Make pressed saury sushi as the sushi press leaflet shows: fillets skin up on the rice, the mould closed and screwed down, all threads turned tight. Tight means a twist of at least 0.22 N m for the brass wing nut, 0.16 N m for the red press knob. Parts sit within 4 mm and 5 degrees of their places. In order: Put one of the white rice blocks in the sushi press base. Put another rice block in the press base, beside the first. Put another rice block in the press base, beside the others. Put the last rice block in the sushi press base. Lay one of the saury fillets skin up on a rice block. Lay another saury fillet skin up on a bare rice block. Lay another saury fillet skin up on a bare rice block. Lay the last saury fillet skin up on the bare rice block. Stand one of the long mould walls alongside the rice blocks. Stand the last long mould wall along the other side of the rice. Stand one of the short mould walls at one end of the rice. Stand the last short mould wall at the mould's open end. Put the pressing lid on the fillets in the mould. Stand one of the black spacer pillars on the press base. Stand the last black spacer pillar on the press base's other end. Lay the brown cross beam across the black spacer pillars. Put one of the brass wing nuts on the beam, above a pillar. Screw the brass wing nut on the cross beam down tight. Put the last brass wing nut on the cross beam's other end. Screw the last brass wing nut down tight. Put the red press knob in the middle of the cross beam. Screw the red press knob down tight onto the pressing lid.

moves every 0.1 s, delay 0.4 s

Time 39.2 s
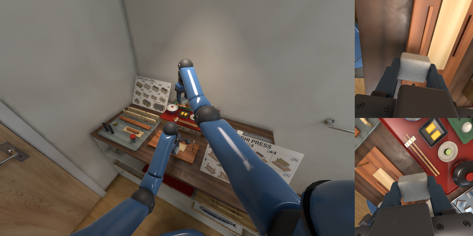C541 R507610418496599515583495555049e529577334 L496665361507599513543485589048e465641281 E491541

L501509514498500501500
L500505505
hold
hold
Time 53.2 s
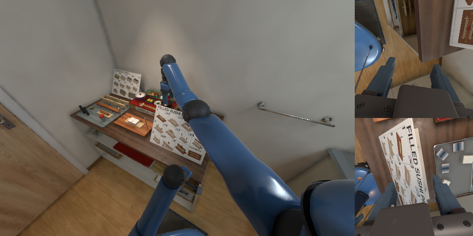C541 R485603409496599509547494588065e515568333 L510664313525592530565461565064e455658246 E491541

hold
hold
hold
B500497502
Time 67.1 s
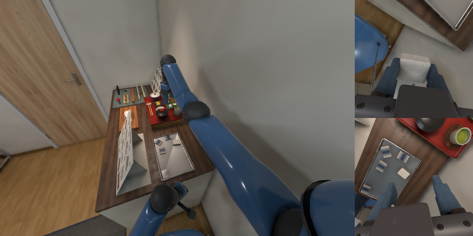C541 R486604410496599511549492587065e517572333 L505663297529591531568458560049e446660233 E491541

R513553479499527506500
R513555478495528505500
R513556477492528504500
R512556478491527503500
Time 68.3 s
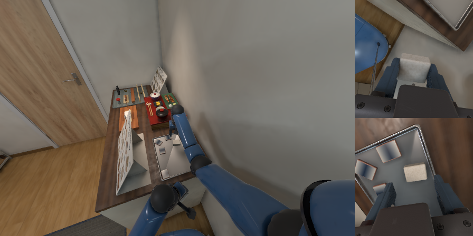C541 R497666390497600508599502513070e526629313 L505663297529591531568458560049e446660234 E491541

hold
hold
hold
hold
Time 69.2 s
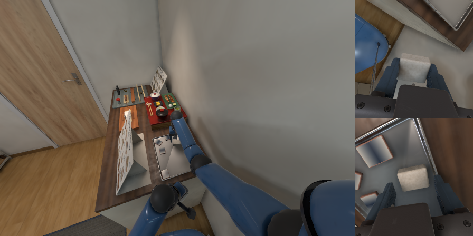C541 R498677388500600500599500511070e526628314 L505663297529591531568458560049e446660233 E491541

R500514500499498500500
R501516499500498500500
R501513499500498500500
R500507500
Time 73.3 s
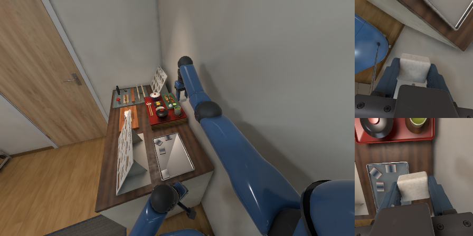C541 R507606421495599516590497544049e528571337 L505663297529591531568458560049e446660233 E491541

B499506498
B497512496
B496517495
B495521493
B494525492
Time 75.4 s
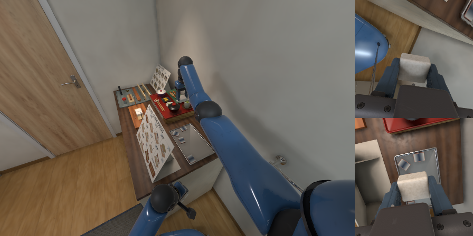C541 R506606421495599516590497544049e527571337 L504663297528591531568458560049e445660234 E491541

B487557481
B487556481
B487555482
B487553482
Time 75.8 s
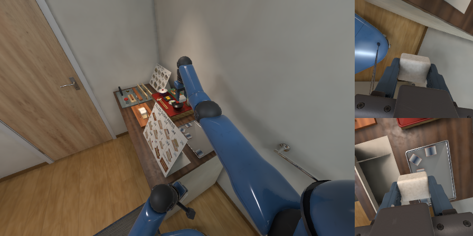C541 R506606421496599516589496545049e527571337 L504663297529591531568458560049e444660233 E491541

B488551483
B490549484
B490546485
B491543486
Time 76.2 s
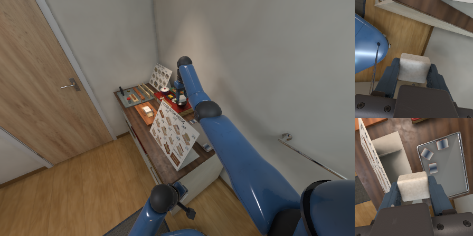C541 R506606421496599516589496545050e526571338 L504663297528591531568458560049e444660234 E491541

B491540487
B492536488
B493532489
B494528490
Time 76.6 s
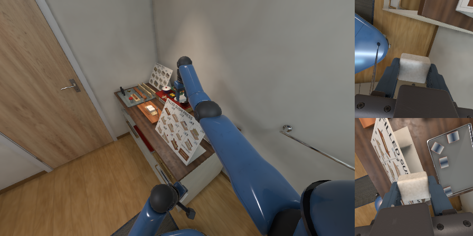C541 R506606421496599516589496545049e527571338 L504663297529591531568458560049e445660234 E491541

B494524492
B495519494
B497515495
B498510496
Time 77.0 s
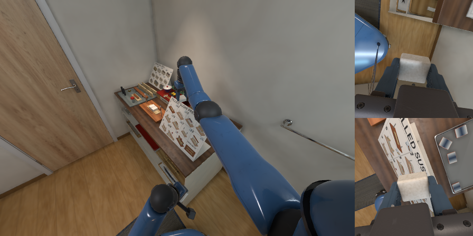C541 R506606421496599516589496545049e527571338 L504663297529591531568458560049e445660234 E491541

B499506498
hold
hold
hold
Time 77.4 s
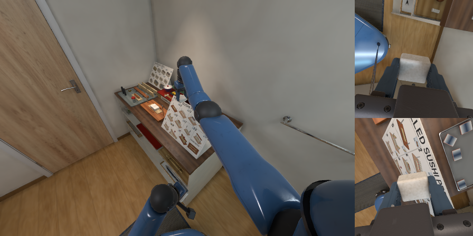C541 R506606421496599516589496545050e527571338 L504663297529591531568458560049e445660234 E491541

hold
hold
hold
hold
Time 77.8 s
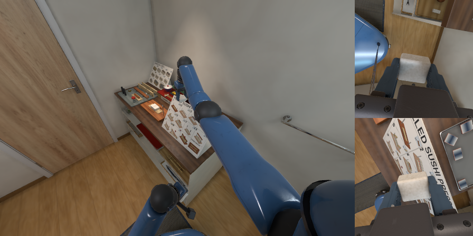C541 R506606421496599516589496545049e527571337 L504663297529591531568458560049e444660234 E491541

hold
hold
hold
hold
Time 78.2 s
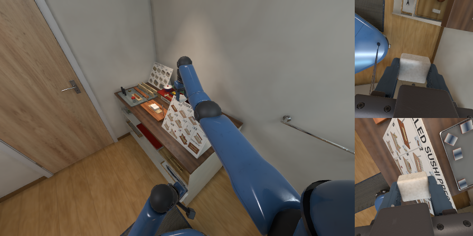C541 R506606421496599516589496545049e526571337 L504663297529591531568458560049e444660234 E491541

B502502499
B504505498
B507507497
B510509496
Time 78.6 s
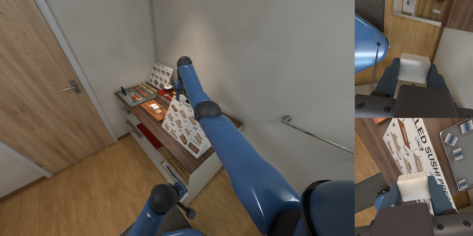C541 R506606421496599516589496545050e526571337 L504663297529591531568458560049e444660233 E491541

B513512494
B515515493
B517517492
B519519491
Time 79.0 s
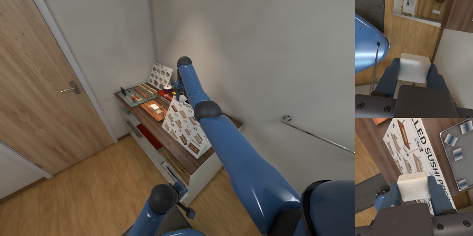C540 R505606421496599516589497545049e526571338 L503663297528591531568458560049e443660234 E491541

B521521490
B523523489
B525525488
B528527488
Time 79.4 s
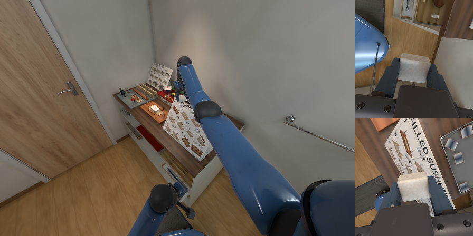C541 R505606421496599516589496545049e526571337 L503663297528591531568458560049e444660234 E491541

B531530489
B532531487
B532532484
B533532483
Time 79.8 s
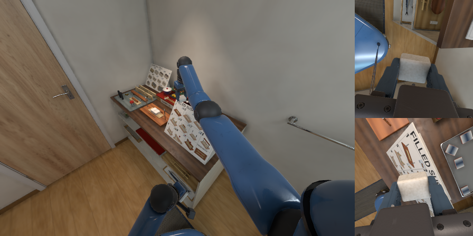C541 R506606421496599516589496545050e526571338 L504663297529591531568458560049e444660234 E491541

B534533483
B535534484
B536535483
B537536482
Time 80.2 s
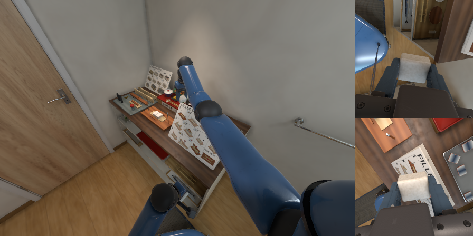C540 R507606421496599516589496545049e528571338 L505663298529591531568458560049e446660235 E491541

B538537482
B538537483
B538537483
B537537483
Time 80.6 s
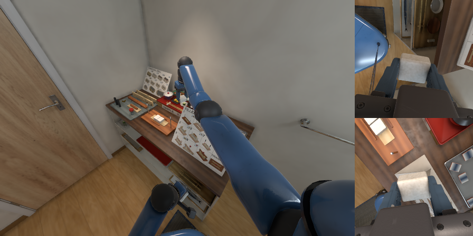C541 R506606421496599516589496545049e527571338 L504663297528591531568458560049e445661234 E491541

B537537483
B537536482
B537535482
R503501499 B536535483
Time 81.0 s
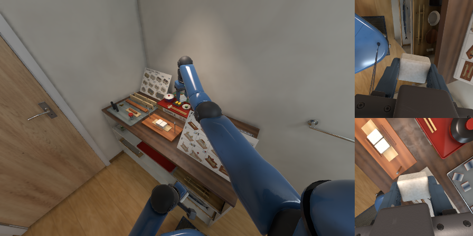C541 R507606420496599516589496545049e529572335 L505663296529591530568458560049e447660232 E491541

B535534484
B533533485
B532532486
B531531486
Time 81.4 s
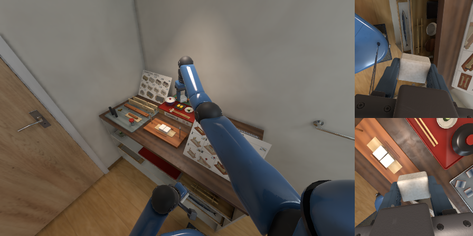C541 R508606420496599516589496545049e530573336 L506663296529591531568458560049e447660233 E491541

B529529486
B527527487
B526525488
B524523489
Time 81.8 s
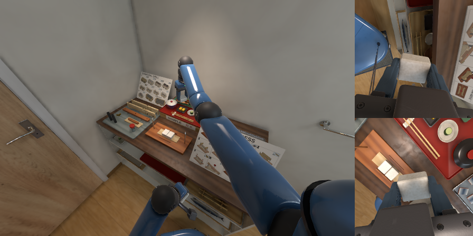C541 R507606420496599516589496545050e530572335 L506663295529591531568458560049e447660232 E491541

B522521490
B519519491
B517516491
B514513492
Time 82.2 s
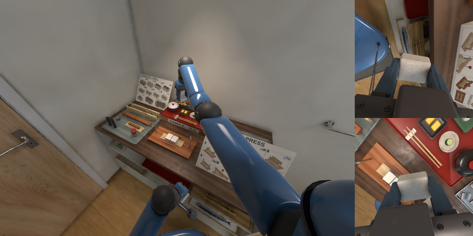C541 R508606420496599516589496545049e530572336 L506663296529591531568458560049e448660232 E491541

B512512494
B509511496
B507508497
B504505499
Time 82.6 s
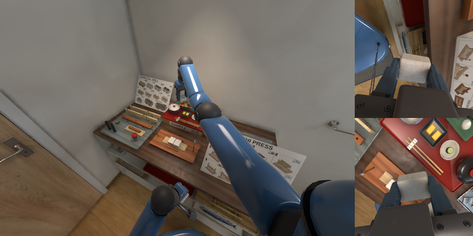C541 R507607419496599516589496545049e529573334 L505663295529591530568458560049e446660230 E491541

hold
hold
hold
hold
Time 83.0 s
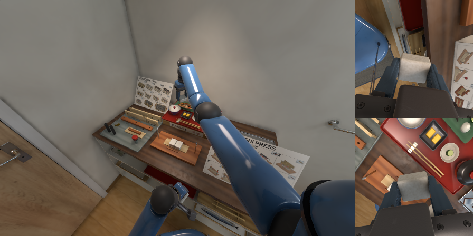C541 R507606420496599516589496545050e528572336 L505663296529591531568458560049e446660233 E491541

hold
hold
hold
hold
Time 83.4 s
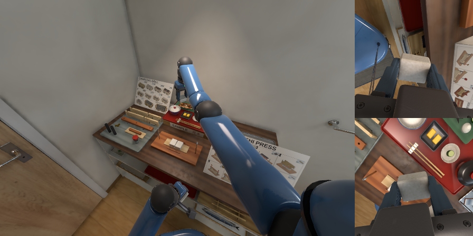C541 R506607421496599516589496545049e528571336 L505663297529591531568458560049e446660233 E491541

hold
hold
L502500513500498500500
L503500528499496500500
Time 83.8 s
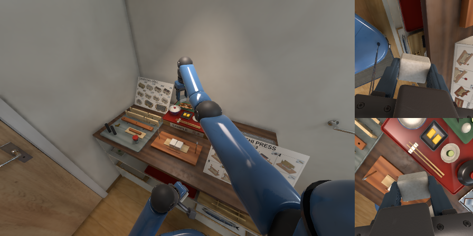C541 R507606421496599516589496545049e528571337 L505663297529591531568458560049e446660233 E491541

L505501542498494501500
L506501553496492502500
L506501559495491503500
L506501560494491503500
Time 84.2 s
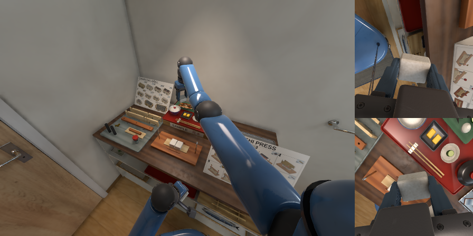C541 R507606421496599516589496545050e528571337 L505663299528591531568458561049e447660235 E491541

L506501559493491504500
L506501559492492505500
L506501556491492506500
L506500554490492507500
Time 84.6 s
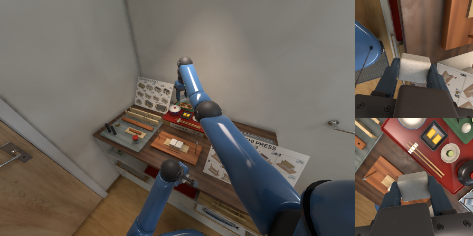C541 R506606421496599516589496545049e528571337 L507664321522593528561464570049e458657252 E491541

L505500547491493506500
L504500539491494505500
L504501535492494505500
L503504529494495504500
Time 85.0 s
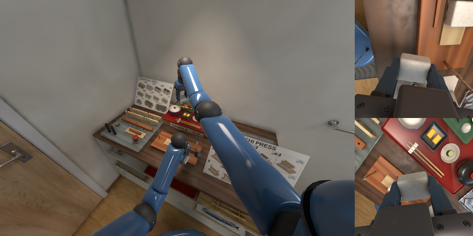C541 R506606421496599516589496545049e528571337 L510665347512598518554478582049e469645275 E491541

L503509521497497503500
L502508511499498501500
L501503503
hold
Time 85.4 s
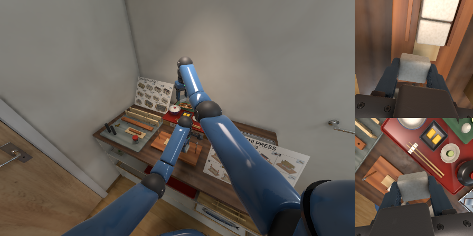C541 R506606421496599516589496545050e528571337 L512665366502600504546496589049e476627295 E491541

hold
hold
L500508499
L500516499
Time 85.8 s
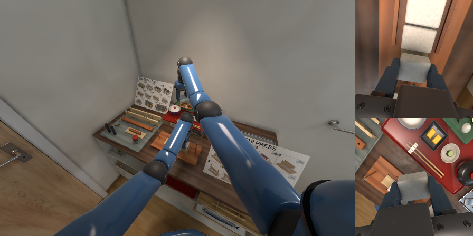C541 R506606421496599516589496545049e528571337 L512668372500600500543500590049e478618301 E491541

L500518499
L501515499500501500500
L501508499
hold
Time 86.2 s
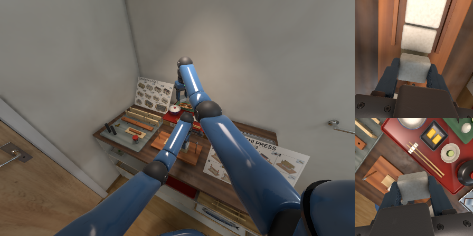C541 R506606421496599516589496545049e528571337 L512670372500600500543500590049e478619300 E491541

hold
hold
hold
L499499499500500500516
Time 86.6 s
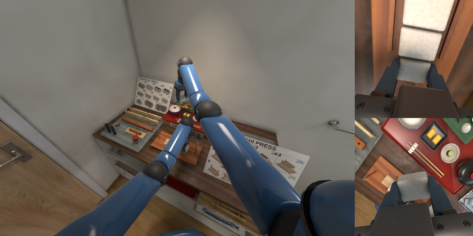C541 R506606421496599516589496545050e528571337 L513676372500600500544500590049e478619300 E491541

hold
hold
hold
hold
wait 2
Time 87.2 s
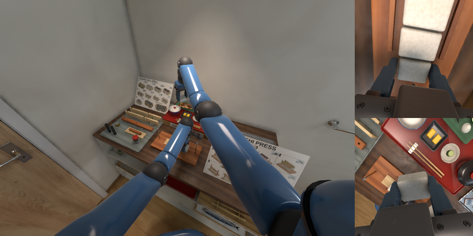C541 R506606421496599516589496545049e528571337 L512676372500600500544500590064e478619300 E491541

hold
L500486498
R500500499 L498474496501499500500
R498504496500498500500 L494477488504499498500
R495509493499497499500 L490485479507499497500
R494512492499496499500 L488488476508499496500
R493515490499495499500 L486488473508499496500
